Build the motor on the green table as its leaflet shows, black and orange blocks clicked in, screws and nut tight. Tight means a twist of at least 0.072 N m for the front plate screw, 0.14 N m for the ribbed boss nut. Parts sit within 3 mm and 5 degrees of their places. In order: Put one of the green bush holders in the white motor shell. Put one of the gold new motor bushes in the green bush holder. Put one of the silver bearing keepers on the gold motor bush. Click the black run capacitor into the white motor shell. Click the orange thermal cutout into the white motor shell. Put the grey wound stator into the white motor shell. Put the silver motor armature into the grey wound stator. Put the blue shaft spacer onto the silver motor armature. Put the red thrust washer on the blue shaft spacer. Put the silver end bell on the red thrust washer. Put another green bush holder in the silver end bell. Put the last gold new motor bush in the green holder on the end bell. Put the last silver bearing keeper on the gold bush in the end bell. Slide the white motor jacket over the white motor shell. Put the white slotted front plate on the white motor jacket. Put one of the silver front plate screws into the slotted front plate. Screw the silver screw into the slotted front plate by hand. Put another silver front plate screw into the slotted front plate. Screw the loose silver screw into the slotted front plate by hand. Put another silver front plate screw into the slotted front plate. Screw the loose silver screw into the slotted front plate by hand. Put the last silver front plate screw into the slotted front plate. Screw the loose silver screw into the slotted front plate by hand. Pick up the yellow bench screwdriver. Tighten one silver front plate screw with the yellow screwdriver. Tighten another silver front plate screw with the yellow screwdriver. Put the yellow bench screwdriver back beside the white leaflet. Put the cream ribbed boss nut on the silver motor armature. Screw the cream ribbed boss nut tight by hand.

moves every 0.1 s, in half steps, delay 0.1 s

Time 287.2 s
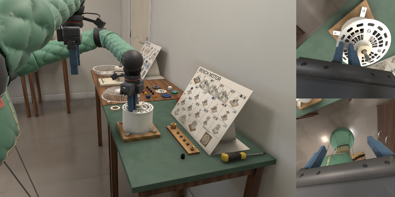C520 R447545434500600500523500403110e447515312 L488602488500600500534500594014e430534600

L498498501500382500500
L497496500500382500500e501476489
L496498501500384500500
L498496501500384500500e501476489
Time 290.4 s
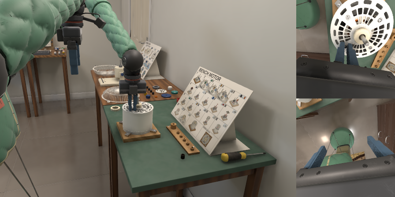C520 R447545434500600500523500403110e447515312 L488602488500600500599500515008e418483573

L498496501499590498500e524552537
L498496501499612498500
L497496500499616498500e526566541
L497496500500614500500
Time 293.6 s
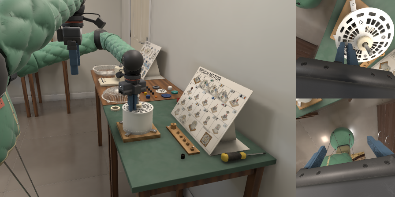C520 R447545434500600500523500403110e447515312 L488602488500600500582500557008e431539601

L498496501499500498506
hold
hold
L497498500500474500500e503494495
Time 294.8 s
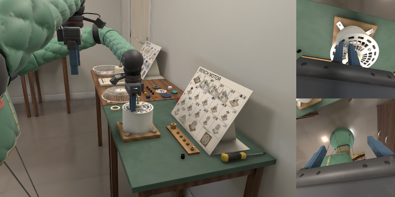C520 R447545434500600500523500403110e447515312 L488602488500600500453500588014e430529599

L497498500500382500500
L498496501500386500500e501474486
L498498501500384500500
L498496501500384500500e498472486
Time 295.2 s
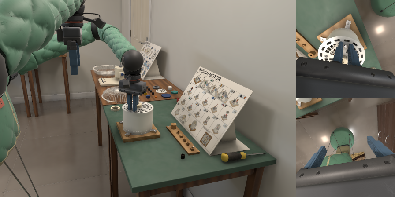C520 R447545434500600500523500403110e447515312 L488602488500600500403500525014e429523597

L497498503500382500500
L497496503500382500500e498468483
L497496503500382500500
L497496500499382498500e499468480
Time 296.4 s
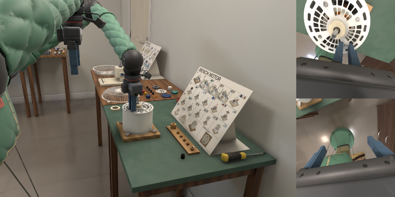C520 R447545434500600500523500403110e447515312 L488602488500600500563500422014e423498585

L497496503500384500500
L497496503499384498500e494456457
L498498501499382498500
L497496500500410500500e497464457
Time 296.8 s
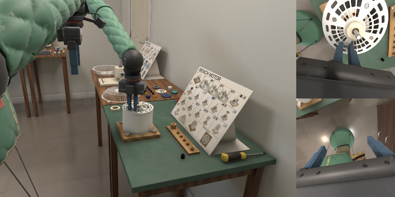C520 R447545434500600500523500403110e447515312 L488602488500600500600500495014e420487577

L498496501500454500500
L497496503
hold
L497498503500502500486
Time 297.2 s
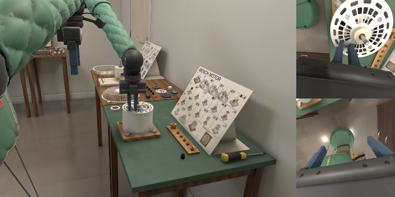C520 R447545434500600500523500403110e447515312 L488602488500600500599500516014e419483574

hold
hold
hold
L499496498500524500500
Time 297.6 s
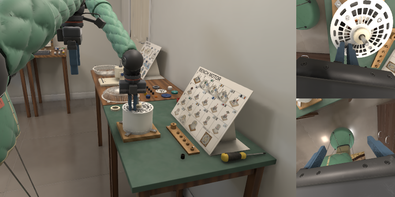C520 R447545434500600500523500403110e447515312 L488602488500600500599500515008e419484574

L499496498500568500500e521544527
L499496498499604498500e523560541
L497496500497616500500
L497496500497618500500e526568541
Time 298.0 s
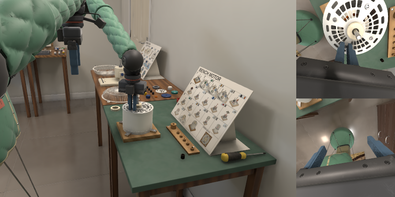C520 R447545434500600500523500403110e447515312 L488602488500600501589500455008e421492581

L497496500498616501500
L497496500500620500500e523562530
L497496500500616500500e521558527
L496496501498616501500e521558524
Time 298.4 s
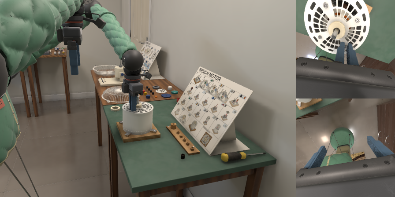C520 R447545434500600500523500403110e447515312 L488602488500600501526500403008e424503588

L496496501498616501500e520556523
L496496501500616500500
L496496501500618500500e517552517
L495496504500618500500
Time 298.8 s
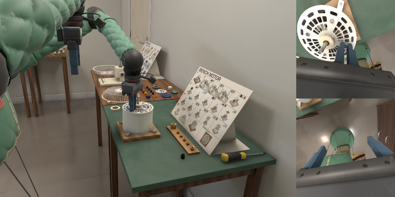C520 R447545434500600500523500403110e447515312 L488602488501600500447500415008e426512593

L495496504500618500500e515546511
L495496504501616502500
L495496504501616502500e517542504
L498496504500618500500
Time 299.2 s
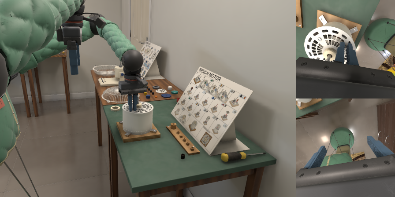C520 R447545434500600500523500403110e447515312 L488602487500600500402500483008e428520596

L498496504500618500500e514540507
L498496504502614499500
L498496504502616499500e511534504
L498496504502616499500
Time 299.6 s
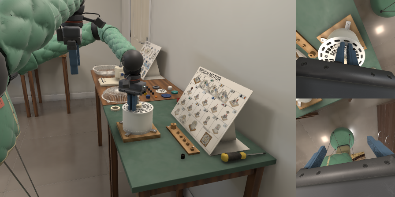C520 R447545434500600500523500403110e447515312 L488602488500600500421500561008e429527598

L498496504500618500500e511534501
L500496503500614500500
L500496503499614498500e510532502
L500496503499618498500
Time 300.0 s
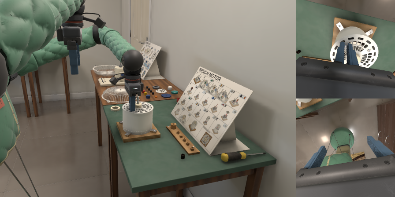C520 R447545434500600500523500403110e447515312 L488602488499600500493500600008e430533599

L500496503499616498500e508530501
L500496503500616497500
L501496502500618497500e507528502
L501496502500590500500
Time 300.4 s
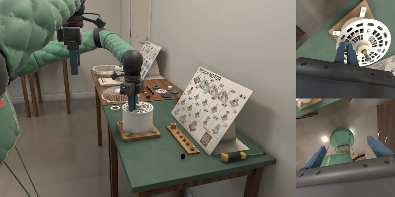C520 R447545434500600500523500403110e447515312 L488602488500600500569500573008e431538600

L500496500500548500500
hold
hold
L500496500499498498510
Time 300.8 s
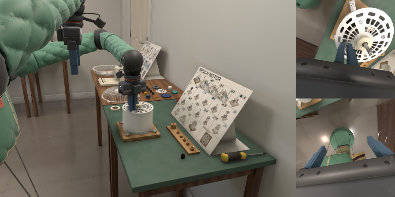C520 R447545434500600500523500403110e447515312 L488602488500600500583500556008e432539600

L500496500499498498506
hold
hold
L497498503500492500500
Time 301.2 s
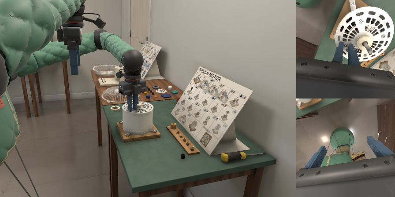C520 R447545434500600500523500403110e447515312 L488602488500600500582500557014e432539600

L497498503500454500500e502494496
L497496503500412500500
L496496501500390500500e500484494
L497498500500386500500e500482494
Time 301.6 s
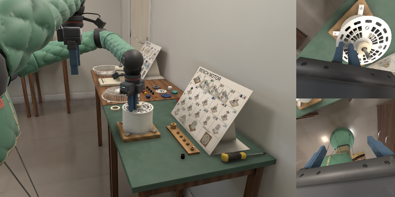C520 R447545434500600500523500403110e447515312 L488602488500600500543500590014e431536600

L498496501500384500500
L498496501500384500500e501480492
L497498503500384500500
L497496500500382500500e499476490
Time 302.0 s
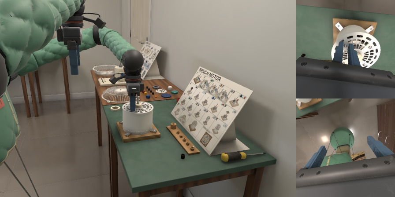C520 R447545434500600500523500403110e447515312 L488602488500600500462500592014e430531599

L497498500500386500500
L497496500500382500500e501474486
L497498503500382500500
L497496503500382500500e499472487
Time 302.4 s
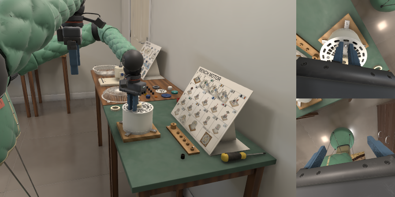C520 R447545434500600500523500403110e447515312 L488602488500600500406500535014e429525597

L498498501500382500500
L498496501500382500500e498470486
L498498501500384500500
L497496503500384500500e497466481
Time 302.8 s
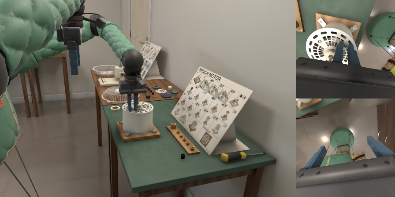C520 R447545434500600500523500403110e447515312 L488602488500600500412500453014e427518595

L497496500500386500500
L496496501500384500500e499468480
L498498501500384500500
L498498501500386500500e499466477
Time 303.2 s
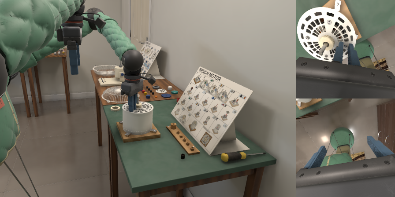C520 R447545434500600500523500403110e447515312 L488602488500600500474500403014e426510592

L498498501500382500500
L496496501500382500500e495460470
L496498501500382500500
L498496501499386498500e495460467
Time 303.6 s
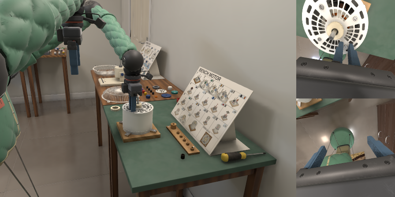C520 R447545434500600500523500403110e447515312 L488602488500600500555500416014e423500586

L498496501499384498500
L497498503500384500500e496456459
L497500503500386500500
L498498501500392500500e495456451
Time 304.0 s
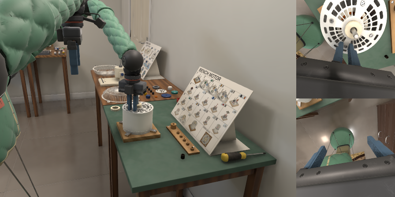C520 R447545434500600500523500403110e447515312 L488602488500600500599500483014e421489579

L498498501500428500500
hold
hold
L497498503500500500486
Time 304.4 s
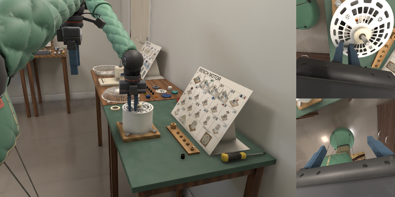C520 R447545434500600500523500403110e447515312 L488602488500600500599500515014e419485575

hold
hold
hold
L498498501500508500500
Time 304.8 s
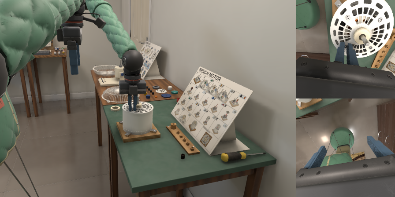C520 R447545434500600500523500403110e447515312 L488602488500600500599500515008e419485575

L498498501499546498500
L498498501499588498500e523554536
L498498501500612500500
L498498501500618500500e527566537
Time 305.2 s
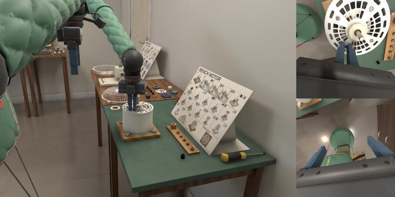C520 R447545434500600500523500403110e447515312 L488602488500600500593500464008e421492581

L497498500500616500500e523562536
L497498500500618500500e522560531
L497498500500618500500e521560527
L497498500498620501500e520558525
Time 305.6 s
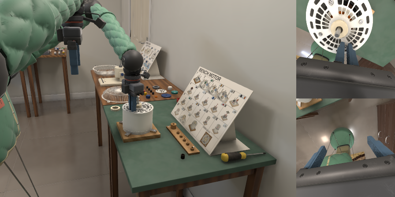C520 R447545434500600500523500403110e447515312 L488602488500600501536500407008e424503588

L497498503498618501500
L497498503500618500500e518554521
L497498503500616500500
L497498503500616500500e516548512
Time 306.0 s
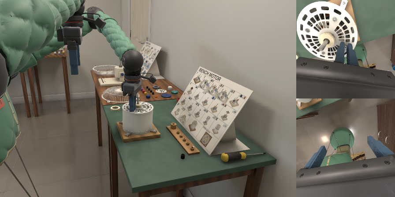C520 R447545434500600500523500403110e447515312 L488602488500600500455500410008e426512593

L497498503500618500500
L497498503500616500500e515542508
L497498503500618500500
L497498503502618499500e514540507
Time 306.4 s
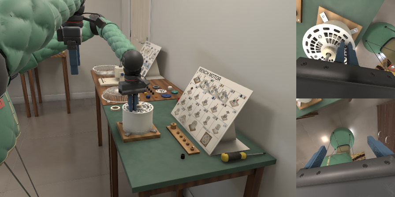C520 R447545434500600500523500403110e447515312 L488602488500600500404500473008e428520596

L498498504500616500500e512538505
L498498504500618500500
L498498504500616500500e512538505
L498498504502616499500
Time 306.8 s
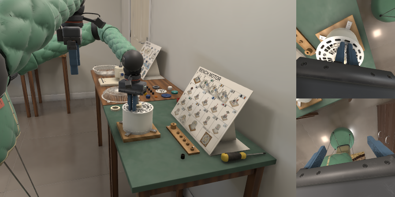C520 R447545434500600500523500403110e447515312 L488602488500600500415500553008e429527598

L500498503502616499500e513534499
L498498501500616500500e510532502
L498498501500618500500
L497498503499618498500e510534502
